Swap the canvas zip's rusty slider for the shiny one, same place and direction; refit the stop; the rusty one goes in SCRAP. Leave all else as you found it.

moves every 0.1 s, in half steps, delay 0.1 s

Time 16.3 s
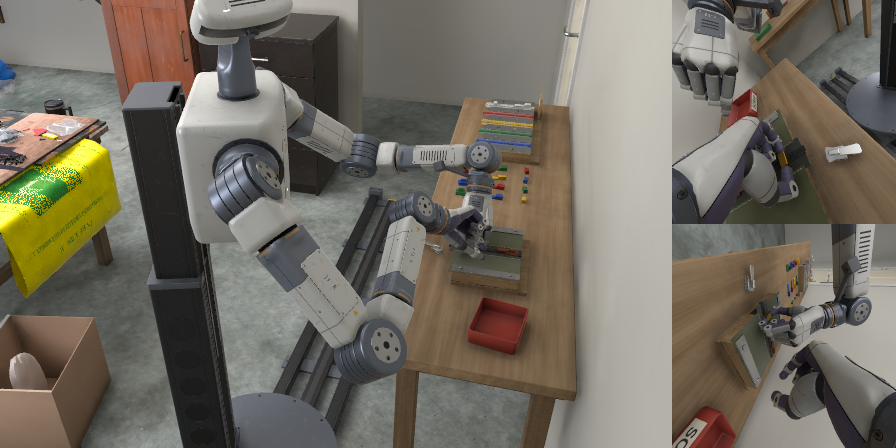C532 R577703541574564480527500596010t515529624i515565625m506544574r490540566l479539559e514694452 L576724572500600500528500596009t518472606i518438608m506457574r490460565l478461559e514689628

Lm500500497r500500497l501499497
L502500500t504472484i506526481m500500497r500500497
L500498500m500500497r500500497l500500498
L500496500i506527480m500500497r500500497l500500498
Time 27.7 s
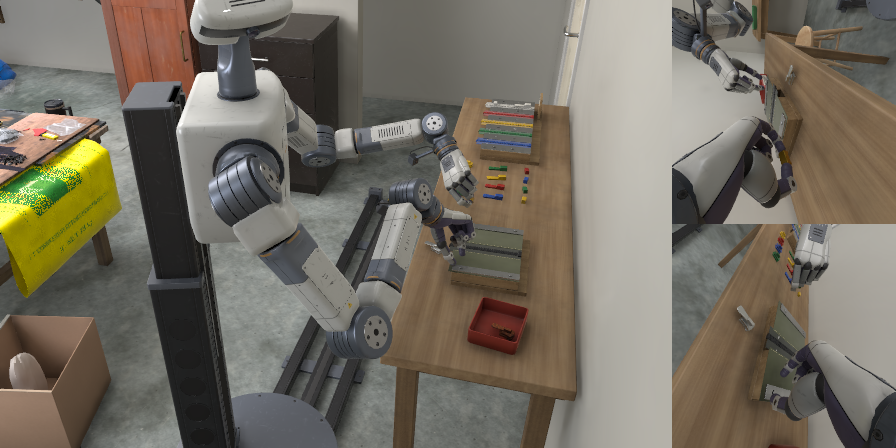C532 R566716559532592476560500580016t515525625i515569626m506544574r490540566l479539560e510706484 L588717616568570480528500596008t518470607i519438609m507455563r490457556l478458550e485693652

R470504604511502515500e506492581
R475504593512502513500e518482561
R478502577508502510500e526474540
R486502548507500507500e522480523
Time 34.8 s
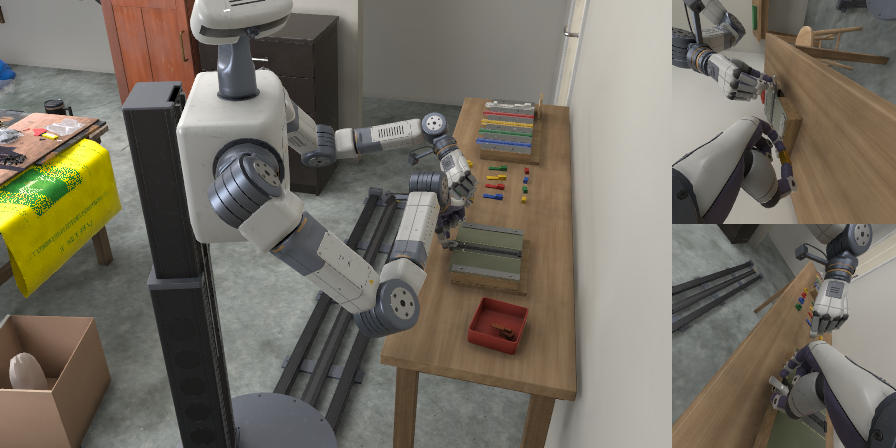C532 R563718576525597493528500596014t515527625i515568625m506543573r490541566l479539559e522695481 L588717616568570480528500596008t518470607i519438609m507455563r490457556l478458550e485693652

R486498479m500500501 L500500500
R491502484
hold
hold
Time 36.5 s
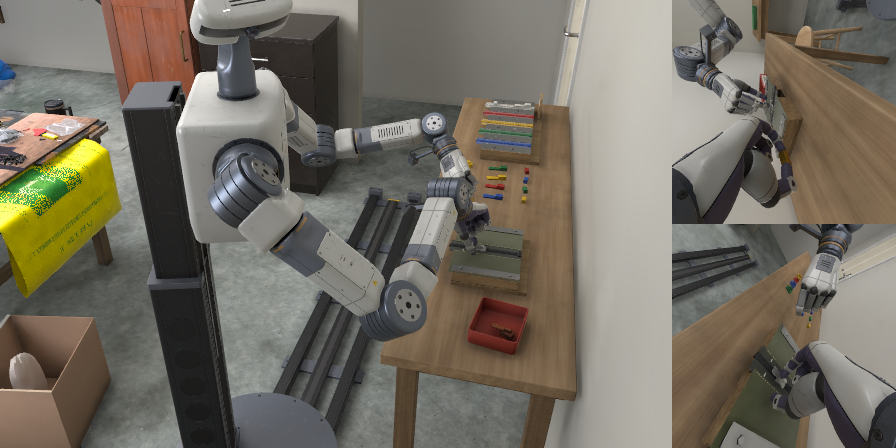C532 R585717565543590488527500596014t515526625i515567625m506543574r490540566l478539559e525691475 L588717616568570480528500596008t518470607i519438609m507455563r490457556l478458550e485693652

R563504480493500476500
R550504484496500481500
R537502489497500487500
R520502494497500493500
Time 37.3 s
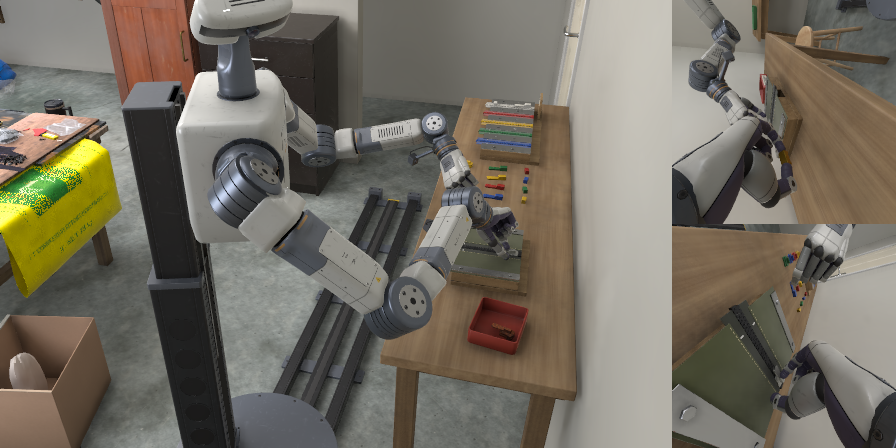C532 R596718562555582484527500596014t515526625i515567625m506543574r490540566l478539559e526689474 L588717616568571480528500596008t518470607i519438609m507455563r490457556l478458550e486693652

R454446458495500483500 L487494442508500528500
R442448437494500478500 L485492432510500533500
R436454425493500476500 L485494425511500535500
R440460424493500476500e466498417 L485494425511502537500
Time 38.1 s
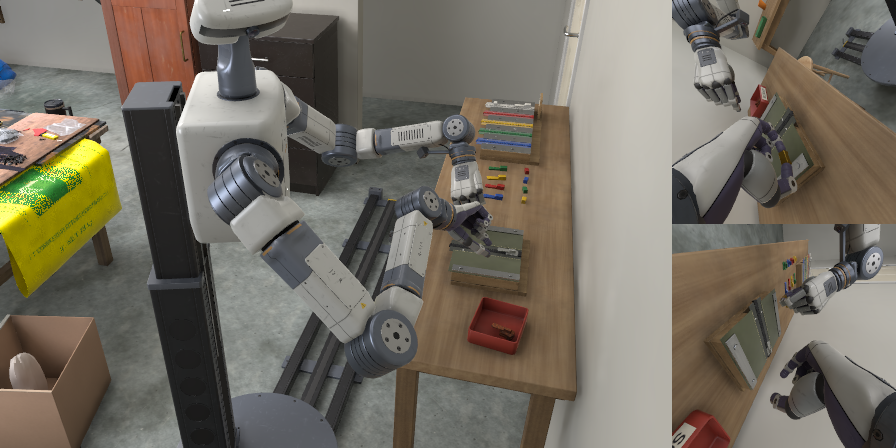C532 R578701540574564479527499596014t515526625i515568625m506543574r490540566l478539559e517690450 L580716588527596492528500596008t518470607i519438609m507455563r490457556l478458550e505689641

L487498436511500537500
L491502445509500535500
L492510451508500528500
L491520455506500520500
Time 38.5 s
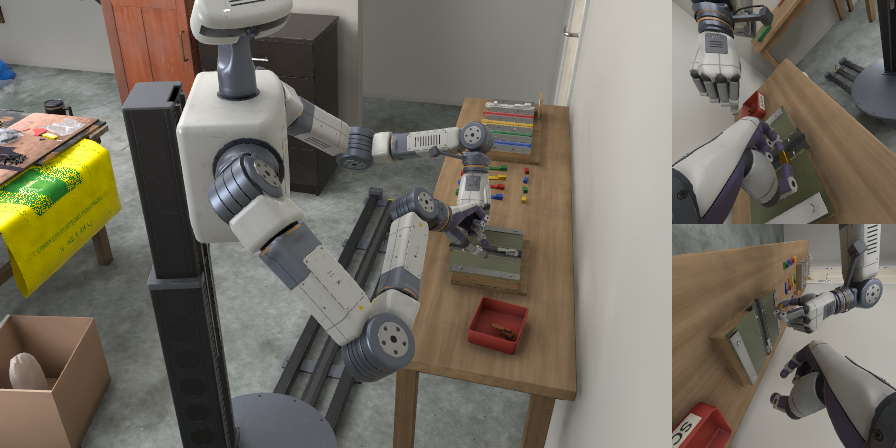C532 R578701540574564479527500596014t515526625i515568625m506543574r490540566l478539559e517690450 L577716578506600498528500596009t518470607i518438609m507455563r490457556l478458550e514686631

L492528470
L493530482
L497520495
hold
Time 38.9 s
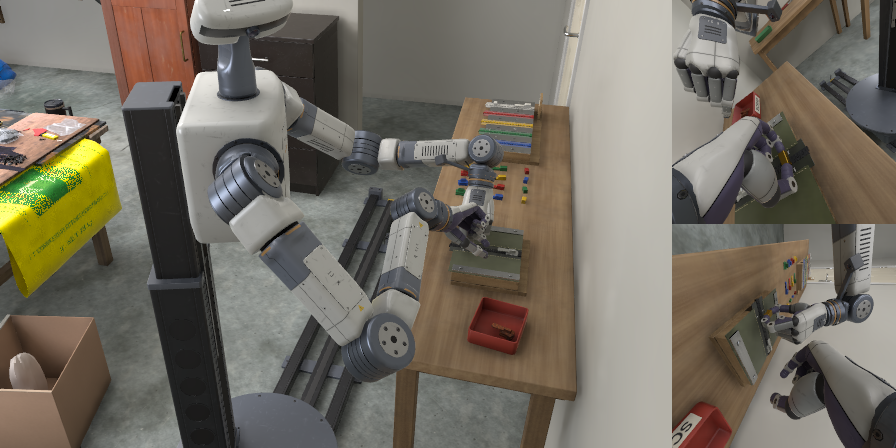C532 R578701540574564479527500596014t515526625i515568625m506543574r490540566l478539559e517690450 L576722572500600500528500596009t518470607i518438609m507455563r490457556l478458550e515688628

L502502500
hold
L500500500
L500500500500502500500
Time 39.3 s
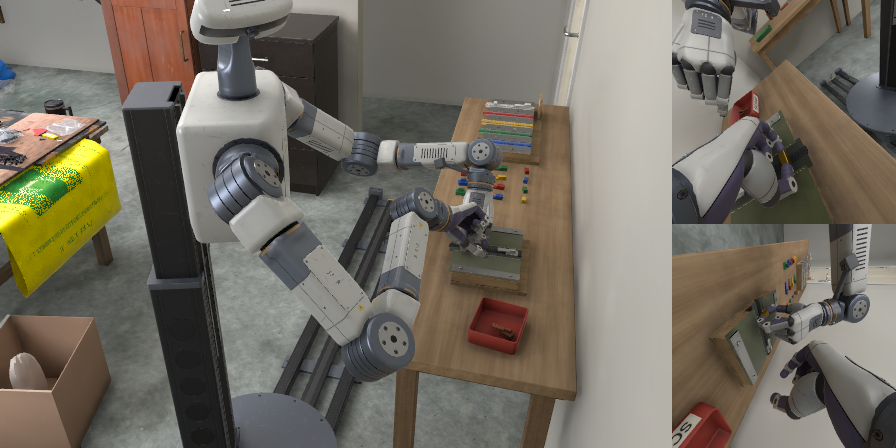C532 R578701540574564479527500596014t515526625i515568625m506543574r490540566l478539559e517690450 L576722572500600500528500596009t518470607i518438609m507455563r490457556l478458550e515688628

L498506500500504500500
L498512500500506500500
L498516500
L500518500
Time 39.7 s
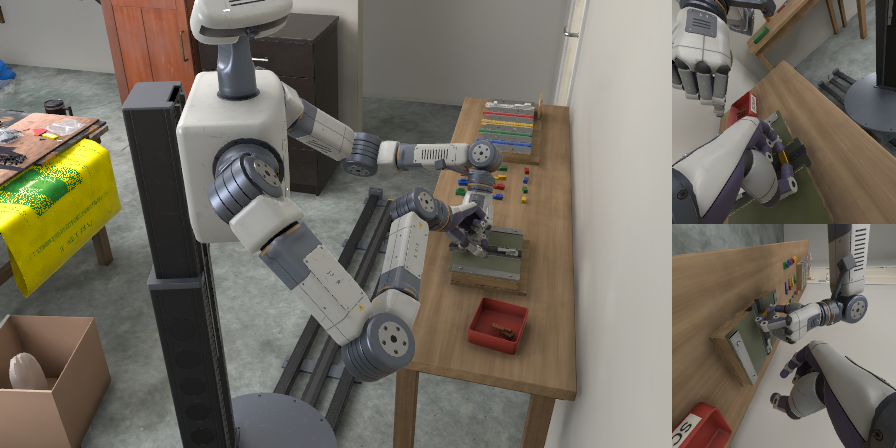C532 R578701540574564479527500596014t515526625i515568625m506543574r490540566l478539559e517690450 L576723572500600500531500595009t518470607i518438608m507455563r490457556l478458550e515688628

L500526500
R502502500 L500532500
L500536500t502479489i504521488
L500536502
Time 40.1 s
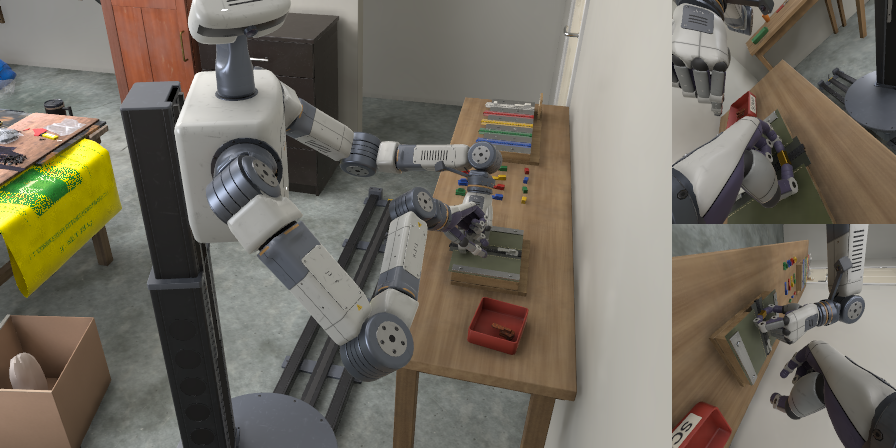C532 R577701540574564479527499596014t515526625i515568625m506543574r490540566l478539559e517690450 L576724572501600500531500595010t519471606i518438607m507455563r490457556l478458550e515688627

L500536500
L500532500
L498522500
L498514500
L498506500
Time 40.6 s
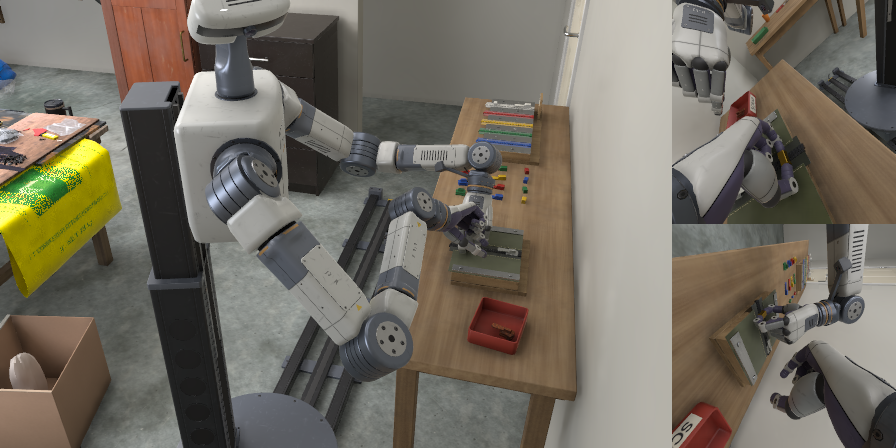C532 R578701540574564479527500596014t515526625i515568625m506543574r490540566l478539559e517690450 L576724572501600500531500595009t519471606i519438607m507455563r490457556l478458550e515688627

L498502500
L500498500
L500496500
L500494500
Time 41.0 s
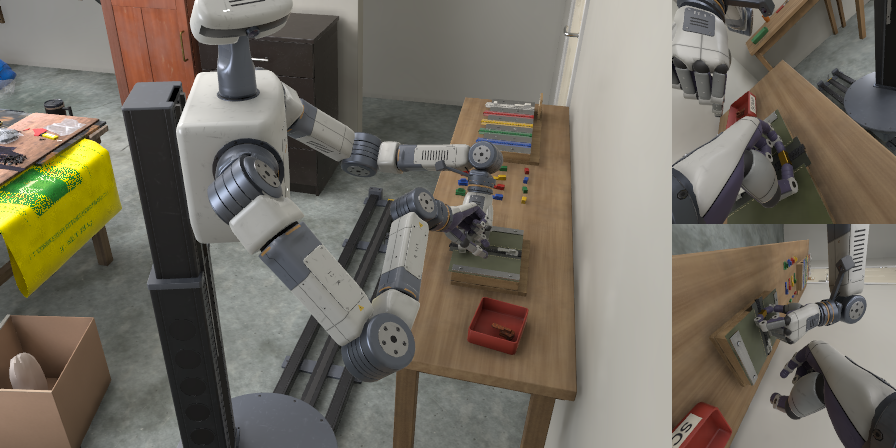C532 R578701540574564479527500596014t515526625i515568625m506543574r490540566l478539559e517690450 L576724572500600500531500595009t519471607i518439608m507455563r490457556l478458550e515688627

Lt502478487i504520487
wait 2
L500496500t501488494i502511494
L500498500t501500500i501500500
Lt500502500i500498500
L500496500t500505501i500496500
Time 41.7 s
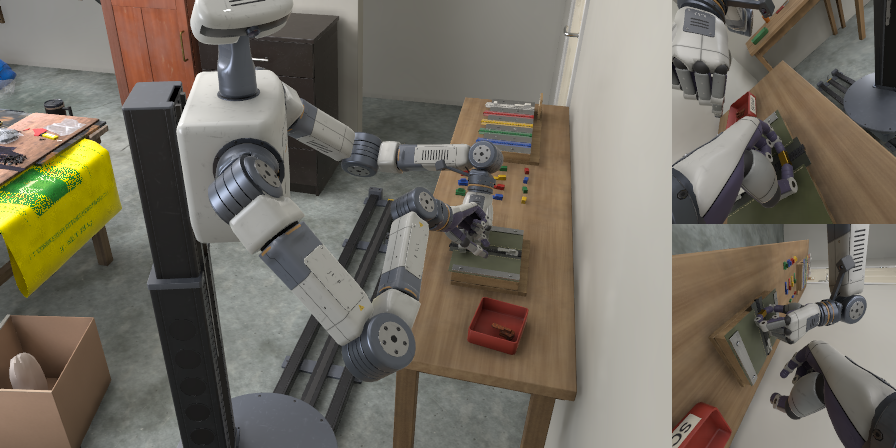C532 R578701540574564479527500596014t515526625i515568625m506543574r490540566l478539559e517690450 L576723572500600500531500595010t519471608i518438609m507455563r490457556l478458550e515688627

L500482502t499510500i499490499m500501503r500501502l500501501
L501464506t499507500i499491499m500501506r500500504l501503503
L501452516498498491500t499502498i499495499r500501504l500502504
L502454531493498482500t499498498m500500506r500502506l500500505
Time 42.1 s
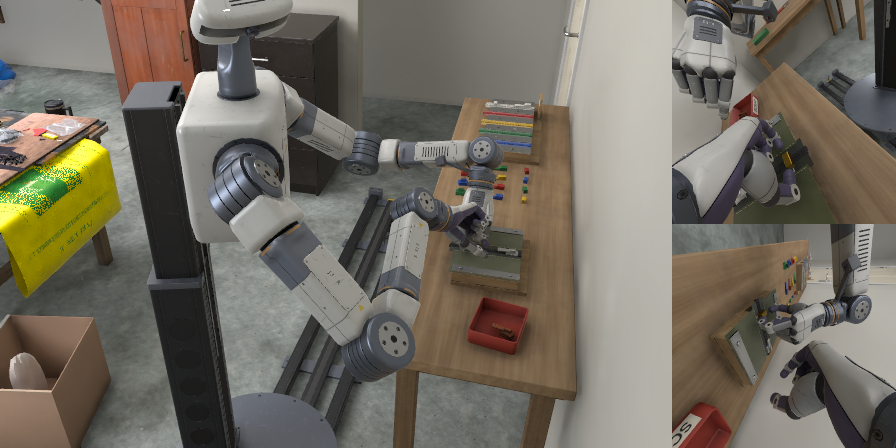C532 R578701540574564479527500596014t515526625i515568625m506543574r490540566l478539559e517690450 L576719573501600500531500595023t518480608i517428608m507456567r490457559l478460553e515686629

L503462546492498472500i500501500m500500505l501501505
L503472554488500467500m500500505r500500503l501501504
L505478556489500463500r500500502
L506478560487498463500r500500502l500500502
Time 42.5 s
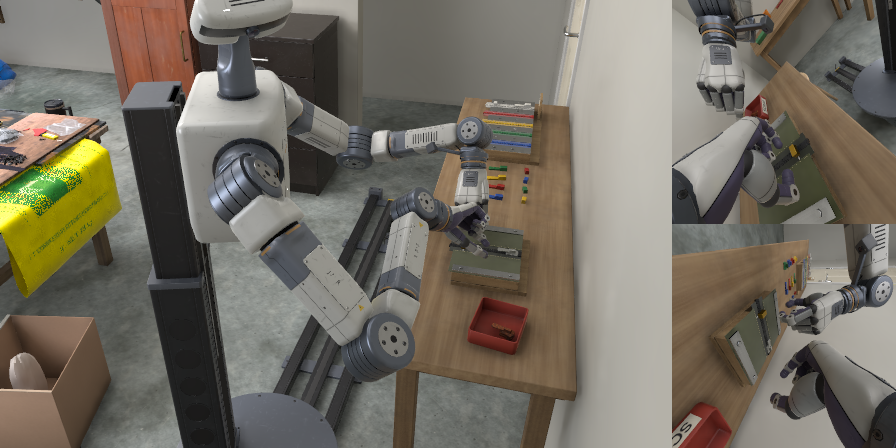C532 R578701540574564479527500596014t515526625i515568625m506543574r490540566l478539559e517690450 L577711582520598494530500595021t517478606i517429608m507456573r490459564l479461558e507688640

L506478560488498461500l500500501
L506480560487498463500
L506480558489500463500
L507482557489500465500
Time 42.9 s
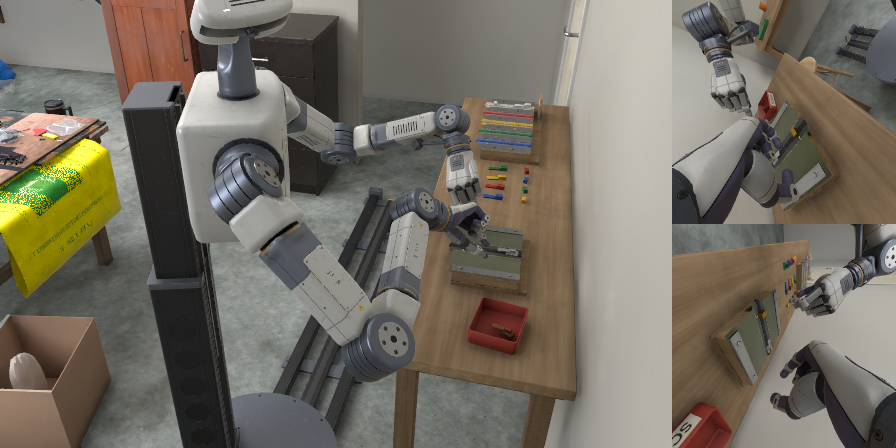C532 R578701540574564479527500596014t515526625i515568625m506543574r490540566l478539559e517690450 L579706594545588486529500596020t517478606i517429608m507456574r490459566l479461560e495690649

L505484546492498472500
L503488535494498478500
L502494519497500487500
hold
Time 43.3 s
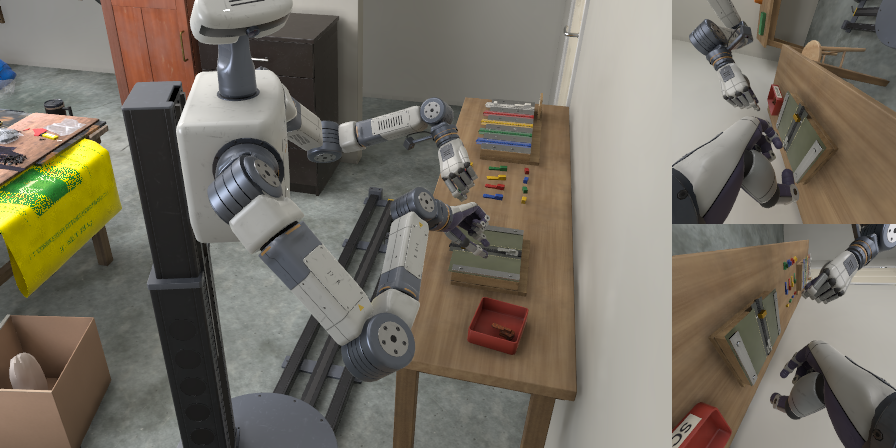C532 R578701540574564479527500596014t515526625i515568625m506543574r490540566l478539559e517690450 L581703602561577483528499596020t517478606i517429608m507456574r490459566l479461559e488691653

hold
hold
L500500500
hold
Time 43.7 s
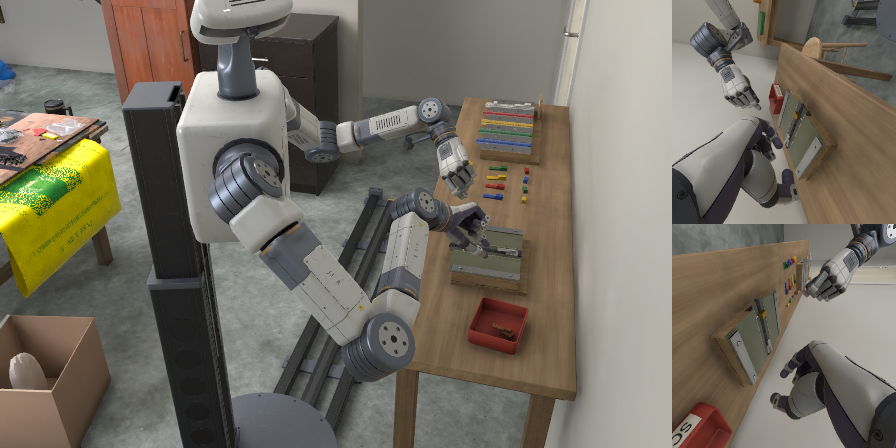C532 R578701540574564479527500596014t515526625i515568625m506543574r490540566l478539559e517690450 L581703602562576482528500596020t517478606i517429608m507456574r490459566l479461559e488691653

hold
hold
hold
hold
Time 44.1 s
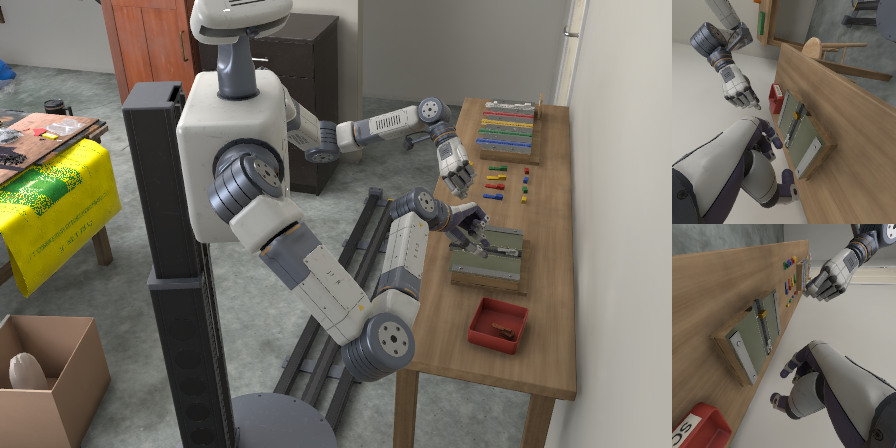C532 R578701540574564479527500596014t515526625i515568625m506543574r490540566l478539559e517690450 L581703602562577482528500596020t517478606i517429608m507456574r490459566l479461560e488691653

hold
hold
hold
hold
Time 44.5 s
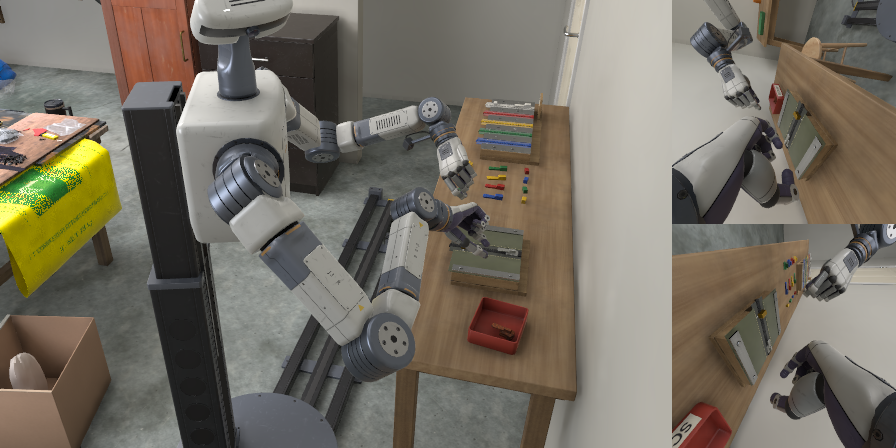C532 R578701540574564479527500596014t515526625i515568625m506543574r490540566l478539559e517690450 L581703602562577482528500596020t517478606i517429608m507456574r490459566l479461560e488691653

done
